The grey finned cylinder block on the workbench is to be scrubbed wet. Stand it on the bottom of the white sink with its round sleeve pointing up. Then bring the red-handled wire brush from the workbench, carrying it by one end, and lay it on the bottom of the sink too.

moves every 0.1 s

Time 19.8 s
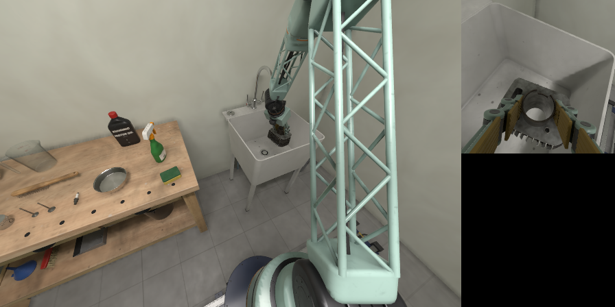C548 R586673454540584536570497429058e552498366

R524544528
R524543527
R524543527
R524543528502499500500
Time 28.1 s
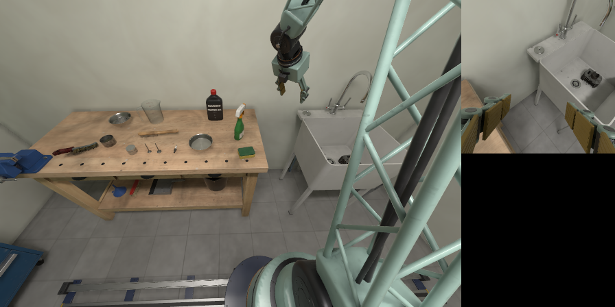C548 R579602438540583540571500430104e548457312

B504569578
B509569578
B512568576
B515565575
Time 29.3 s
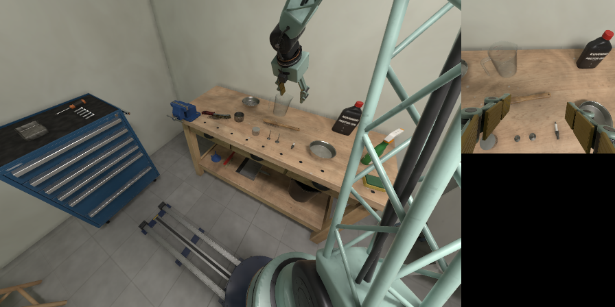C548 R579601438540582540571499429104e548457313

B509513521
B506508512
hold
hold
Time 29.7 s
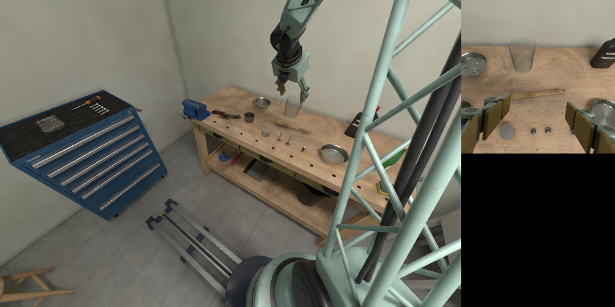C548 R579601438540583540571500430104e549457313

hold
hold
hold
hold
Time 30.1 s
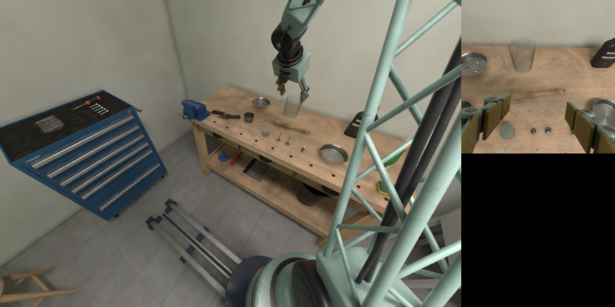C548 R579601438539583540571500430104e549457312

R493504505500496499462
R485509511501491498500
R477514518502485498500
R471517523502481498500
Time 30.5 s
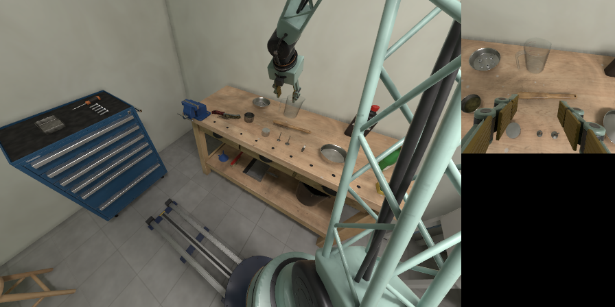C548 R572605444534581547582499442070e547459315

R464521528502477499500
R458524532503474500500
R456524534503472501500
R455525535503472502500
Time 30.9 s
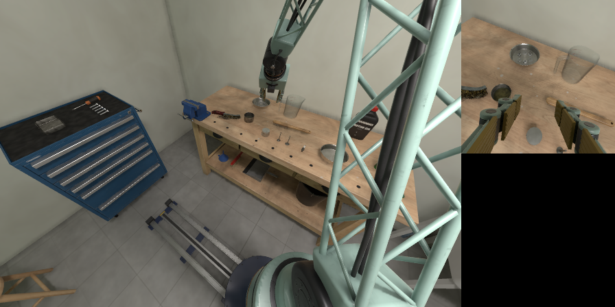C548 R555616458517580558597498475066e546463324

R455524536502472503500
R455522535502472504500
R456519535501472505500
R455518537501472505500
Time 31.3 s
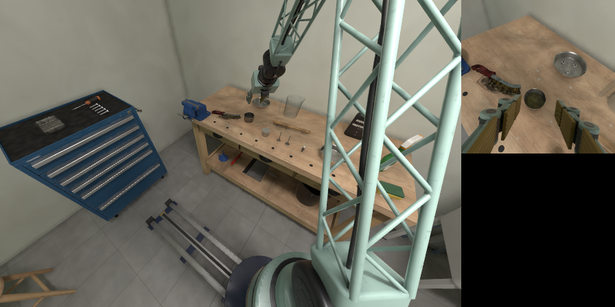C548 R535627472491579560599501514066e546472338

R455518538500471505500
R455518538500471505500
R456519537501471505500
R454519536501472504500
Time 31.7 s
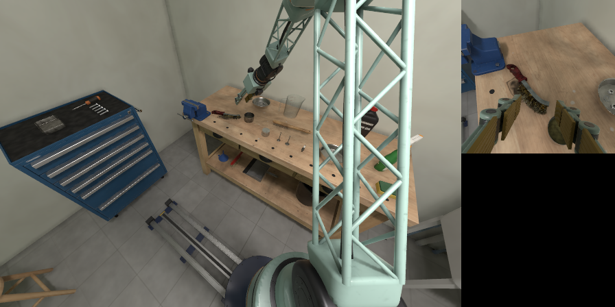C548 R516635487466580550585505552066e548486355

R454519535501472503500
R454519534502472502500
R457518532503473501500
R459517530503475501500
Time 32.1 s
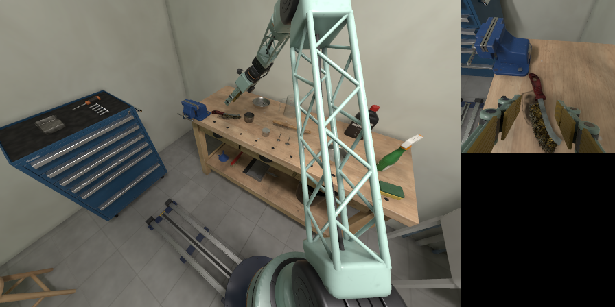C548 R498643500450581532558504581066e545507373

R464515526503479500500
R470513522503483500500
R476508516504487500500
R484507512503491500500
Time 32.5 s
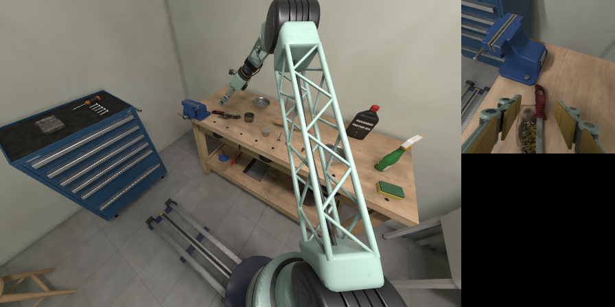C548 R486648509446582520537501593066e540526385

R491504506503495501500
R497501503502499501500
hold
hold
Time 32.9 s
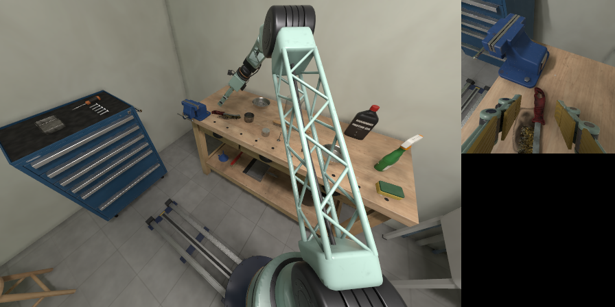C548 R484649510446581520535500594066e539529387

hold
hold
R497507503500499500500
R493516506500497500500
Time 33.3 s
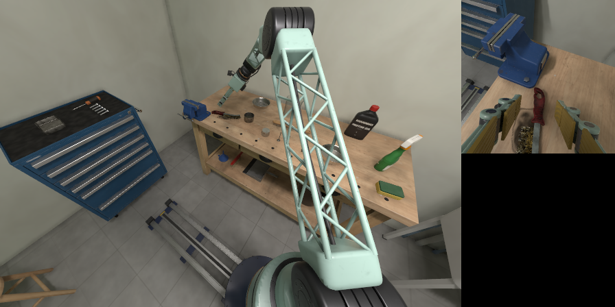C548 R484651511445581520534500594066e539530388

R488526509500495500500
R486529509500495501500
R485533510501495501500
R486535509501496501500
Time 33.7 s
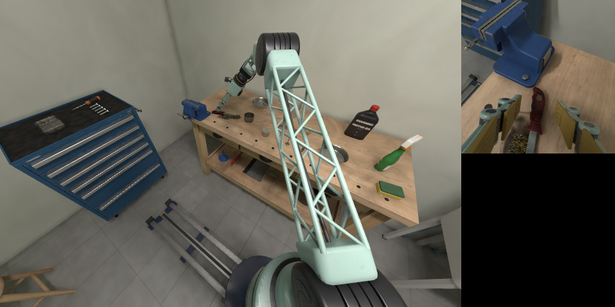C548 R478664514444582515526501597066e536544394

R487531507501497501500
R490525505
R493517503
R496511502
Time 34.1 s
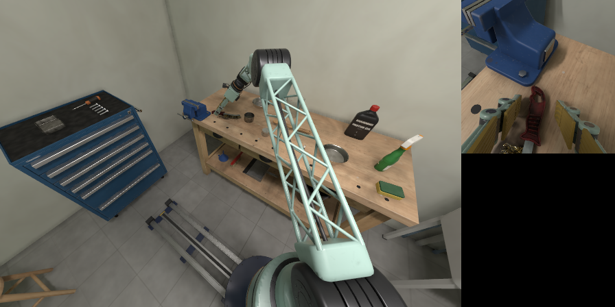C548 R474673516443581513524501597066e534556398

R498505500501500500500
hold
hold
R500503500500500500490
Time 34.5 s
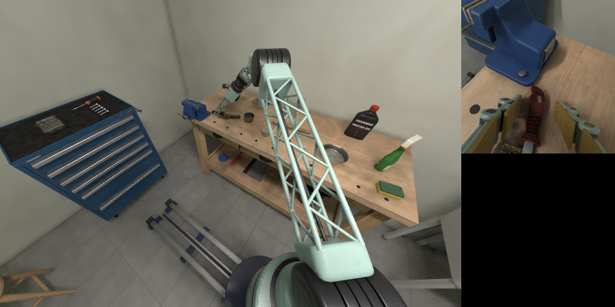C548 R474673516443581514524500597066e534556398

R500503500500500500490
R499503500500500500490
R499503500500500500490
R499503500500500500460
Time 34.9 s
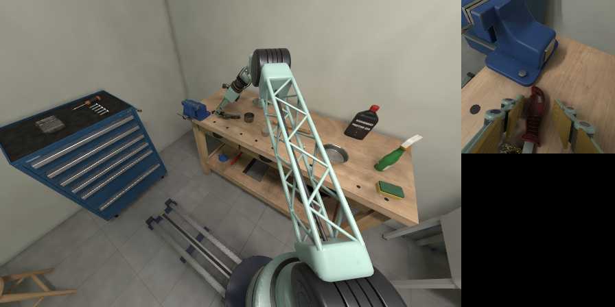C548 R474673516443581514524500597056e534556398

R500503500500500500490
R500503500500500500490
R500503501500500500460
R499503501500500500490
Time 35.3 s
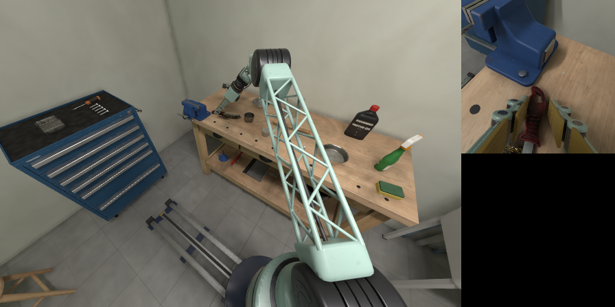C548 R474673516443581514524500597035e534556398

R499503500500500500490
R500503500500500500490
R500503500500500500490
R500503500500500499490
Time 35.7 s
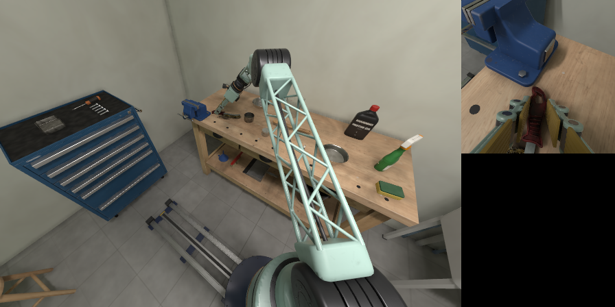C548 R474673516443581514524500597032e534556398

hold
hold
hold
R500499500
R500493500
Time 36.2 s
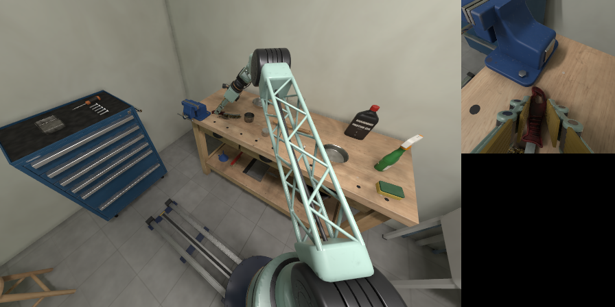C548 R474673516443581514524500597031e534556397

R502482502
R506471504499500500500
R516467508
R528468515498500501500
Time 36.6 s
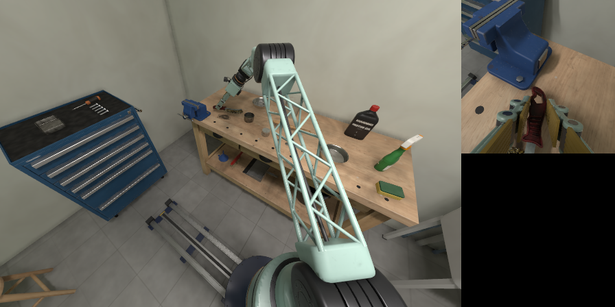C548 R478661519444581514524500597031e535552397

R537469520
R540472522
R538471519
R535465513
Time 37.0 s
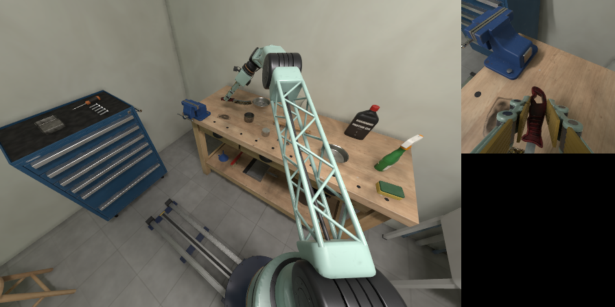C548 R495648527443581513524502597031e545559399

R528457502501500500500
R519452490
R511451481
R506452478
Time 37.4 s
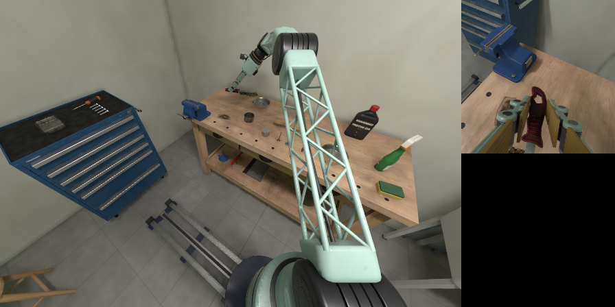C548 R502628523442580515525500597031e551545395

R503458479
R502468484
R501482491499499499500
R500493496
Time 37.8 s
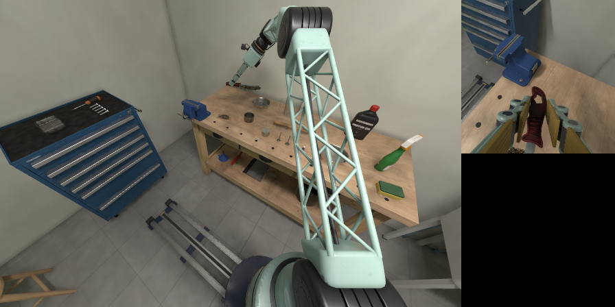C548 R503616517443581515525500597031e551530388

hold
hold
hold
hold
hold
